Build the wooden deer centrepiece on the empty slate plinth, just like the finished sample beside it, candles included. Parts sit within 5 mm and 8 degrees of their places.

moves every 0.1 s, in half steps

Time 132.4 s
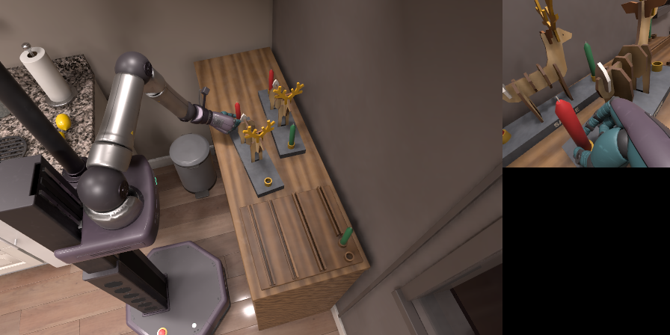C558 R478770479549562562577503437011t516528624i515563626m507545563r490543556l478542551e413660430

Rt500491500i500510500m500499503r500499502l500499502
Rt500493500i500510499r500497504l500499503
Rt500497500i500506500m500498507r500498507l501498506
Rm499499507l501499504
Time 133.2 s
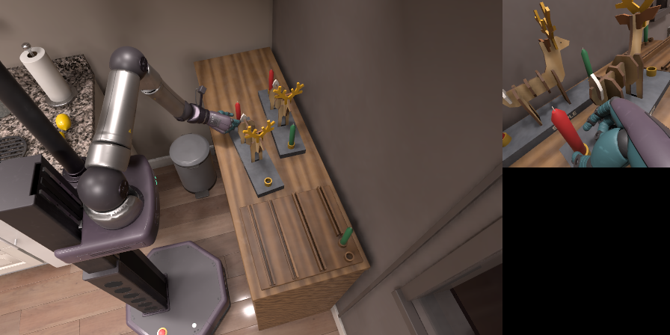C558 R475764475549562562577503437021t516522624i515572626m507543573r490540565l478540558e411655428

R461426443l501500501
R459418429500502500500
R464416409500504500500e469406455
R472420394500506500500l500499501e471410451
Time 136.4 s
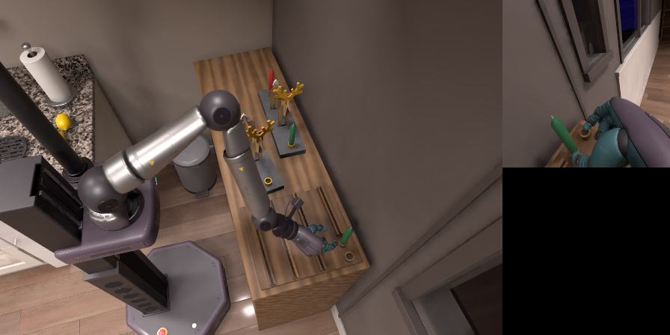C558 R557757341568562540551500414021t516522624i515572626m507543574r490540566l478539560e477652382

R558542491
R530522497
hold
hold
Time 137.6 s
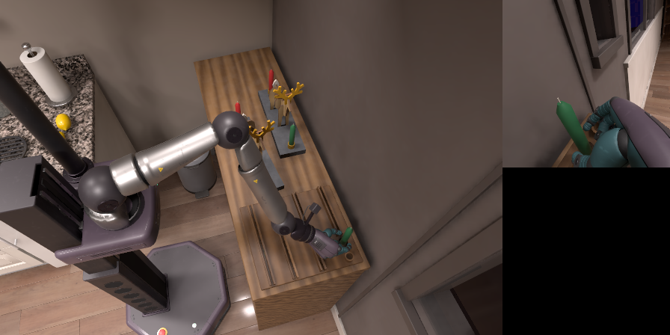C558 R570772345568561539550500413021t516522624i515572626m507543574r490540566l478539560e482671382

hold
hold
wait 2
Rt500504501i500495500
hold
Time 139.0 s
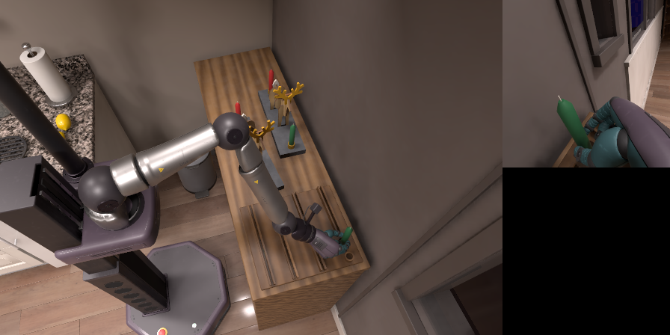C558 R571773345568561539550500413007t515530625i516562626m507543574r490540565l478539559e482672382

R498486498i503481492m500500497r500500497l501501497
R498464498t502521493i503480493m500500497r500500497
R490438506500498500500m500500497l501500498
R476422520500496500500m500500497r500500497l500500498
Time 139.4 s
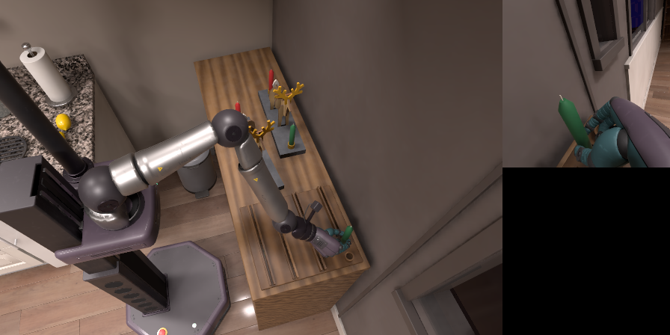C558 R571768345568561539550500413006t515531624i515561625m507543569r490540561l479540556e481668382

R455420541500490500500e468418523
R431430561500484500500m500500497r500501497l500500498e459420533
R415446576500478500500e455430539
R405460584500476500500m500500497r500501497l500501498
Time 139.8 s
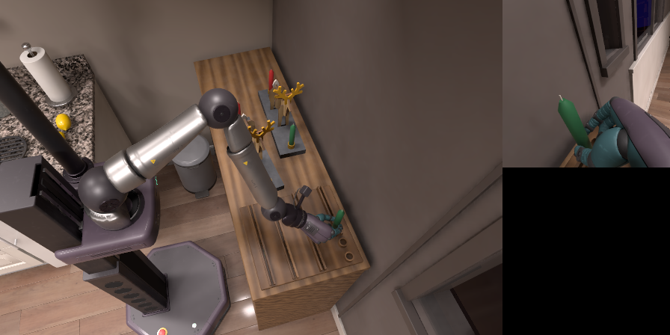C558 R563757353566562543555500417006t515531624i515561626m507544566r490541559l479540554e475653387

R404470588500476500500
R402476588500476500500
R402480588500476500500m500501499r500501499l500501499
R402484588500476500500e449470543
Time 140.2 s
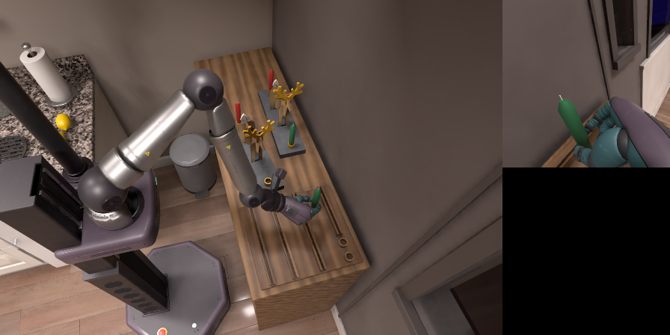C558 R544752371558562553568500426006t515531624i515561626m507544564r490542556l478541552e466645393

R402486590502476500500e447478545
R402490590502476500500
R402494590502476500500
R402500588500476500500
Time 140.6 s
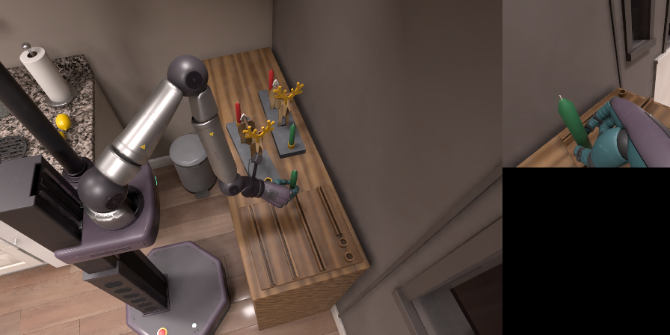C558 R526750387550562561577500437007t515531624i515561626m507545563r490542556l478542551e457641401

R404512586500476500500e451506545
R407528582500478500500e455524551
R425546565500482500500
R453556541
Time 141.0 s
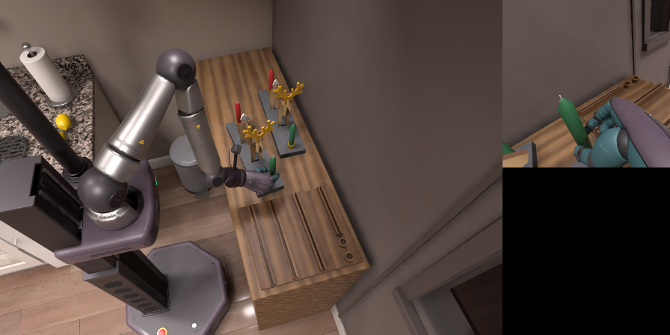C558 R511754402542562566585500447007t515531624i515561626m507545563r490542556l478542551e449644409

R476552518
R492532504
hold
hold
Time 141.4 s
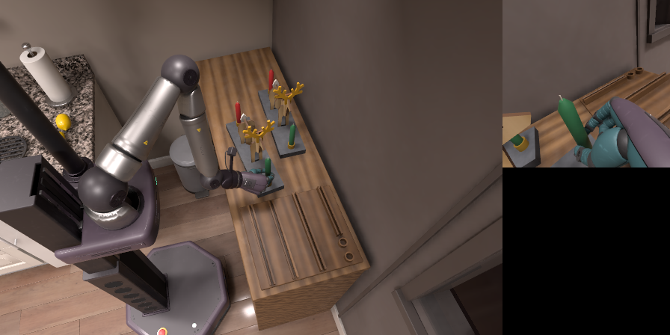C558 R508761405540562567586500449007t515531624i515561626m507545563r490542556l478542551e450650412

hold
hold
R498502496
R500504498
R500504498
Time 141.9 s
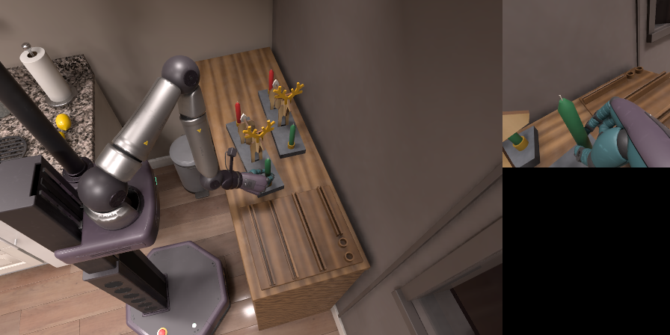C558 R508761405540562567586500449007t515531624i515561626m507545563r490542556l478542551e450651412

R500504498
R498506496
R498508496
R498508496
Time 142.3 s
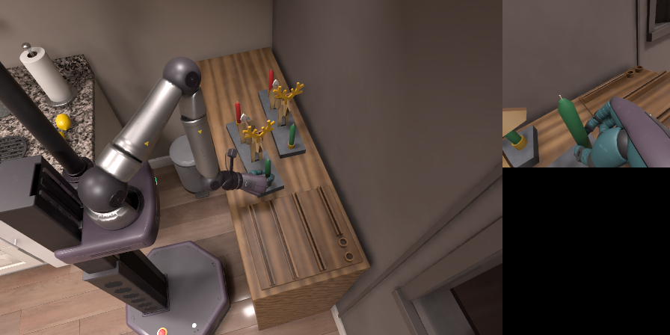C558 R508763404540562567586500449007t515531624i515561626m507545563r490542556l478542551e451652412

R500510498
R498510498
R498510498
R498510498
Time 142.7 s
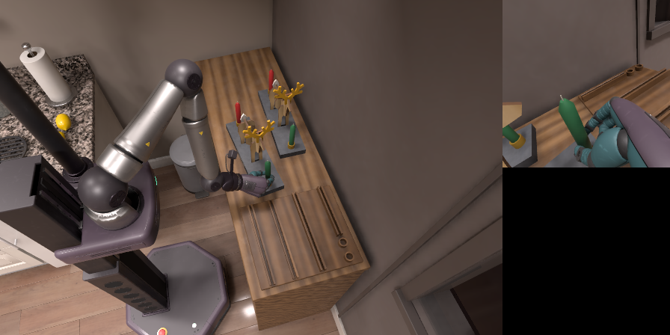C558 R508765404540562567586500449007t515531624i515561626m507545563r490542556l478542551e452654413

R498510498
R498512498e500514506
R498514498e498514508
R498514498
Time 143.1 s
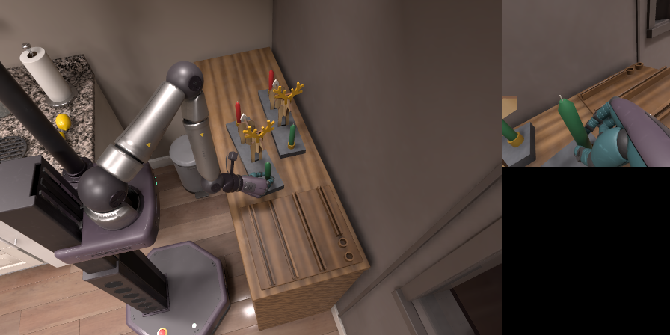C558 R508767404540562567586500449007t515531624i515561626m507545563r490542556l478542551e452657413

R498514498
R498514498
R498512498
R498508498
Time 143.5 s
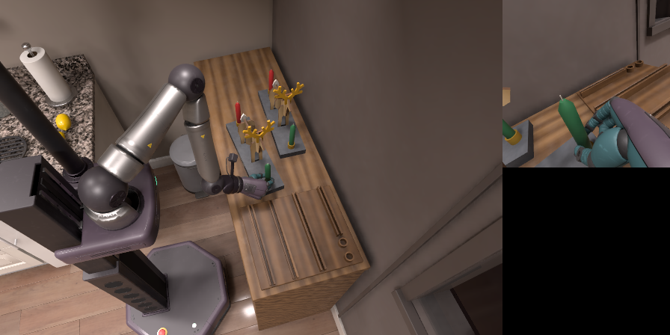C558 R508769404540562567586500449006t515531624i515561626m507545563r490542556l478542551e452659414

hold
R498502498498500502500
hold
hold
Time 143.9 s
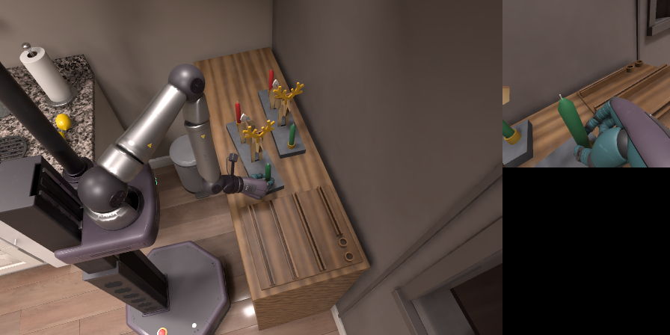C558 R508769404540563567586500449006t516531624i515561626m507545563r490542556l478542551e452659414

R498502498500500500500
R498498498
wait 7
Rt501515496i502486495r500501500
Rt501504499i501496499r500501500
Rt500499500i500501500r500499500
Rt500497500i500503500r500499500
Rt500495500i500505500m500500501
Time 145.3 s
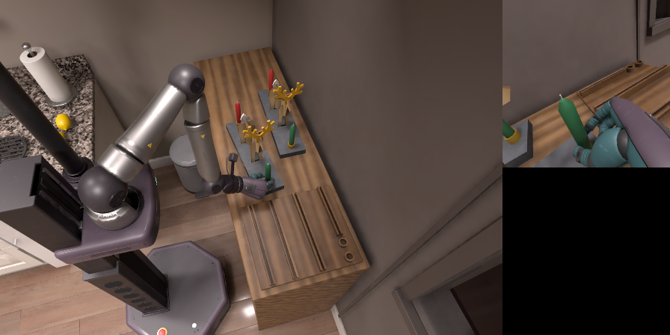C558 R508769404540563567586500449010t516529625i515564626m507545563r490542556l478542551e452659414

Rt500490499i500510499m500499505r500499502l500500503
Rt500493500i500508500m500499504r500499506l501498505
Ri500504500m499500506r500499505l500499503
R498494494t499500500m499500506l501498504
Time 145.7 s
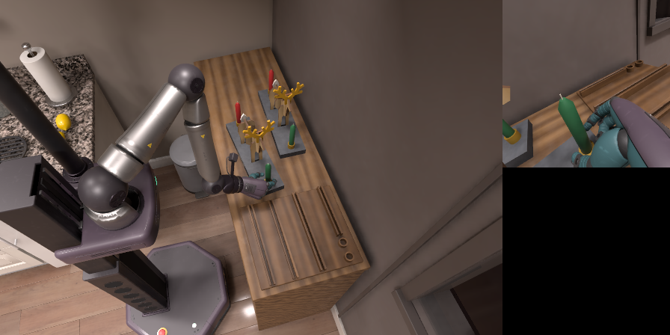C558 R508769405540563567586500449022t515521624i515572626m507544568r490541561l478540555e452659414

R492480484m500500506r500500502
R483464470t500501500r500500502l501499503
R477450460r500500502
R473440454r500500502l500500502
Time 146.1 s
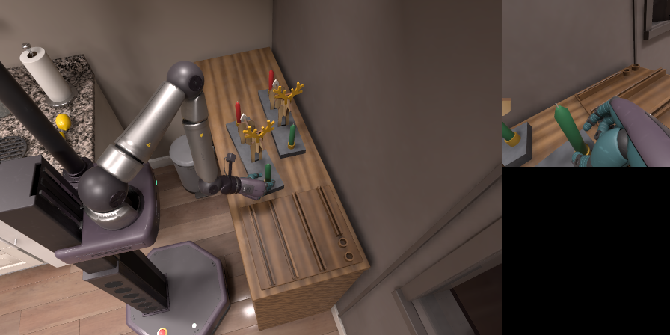C558 R506766402540563567586500449021t515522624i515572626m507543574r490541563l479539558e452655412

R469430449r500500502e492444480
R465424441r500500502e490440478
R459418433e492438472
R457420429e495440466
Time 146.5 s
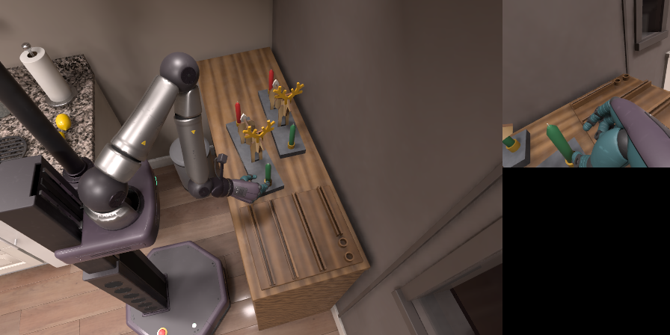C558 R500752391540563567586500449021t515522624i515572626m507544574r490540566l479539560e451645409

R461428435e497446466
R469444449e498458472
R481466468e500474482
R490484484e500490492
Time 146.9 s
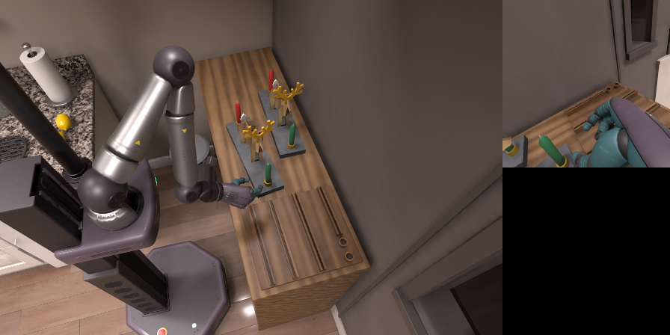C558 R495742382540563567586500449021t515522624i515572626m507544574r490540566l479539560e450637404

hold
hold
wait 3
R500500496
hold
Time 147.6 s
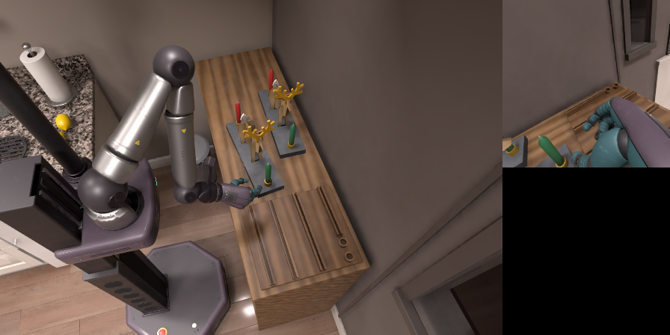C558 R494741382540563567586500449021t515522624i515572626m507544574r490540566l479539560e451636403

hold
hold
hold
hold
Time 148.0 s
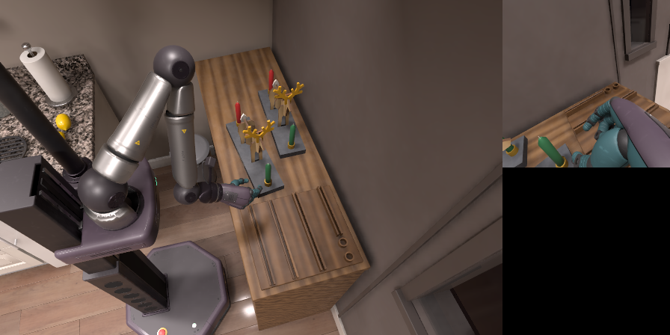C558 R495741382540563567586500449021t515522624i515572626m507544574r490540566l479539560e451637403

hold
hold
hold
hold
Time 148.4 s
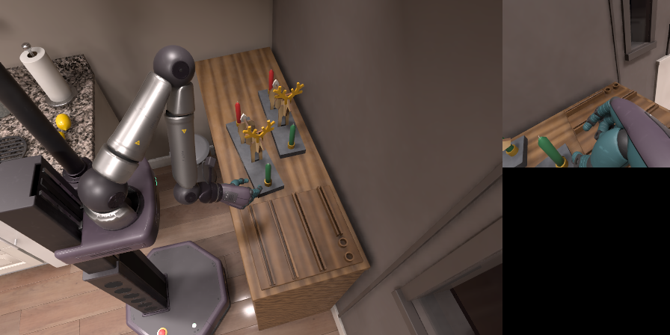C558 R495741382540563567586500449021t515522624i515572626m507544574r490540566l479539560e451637403

done
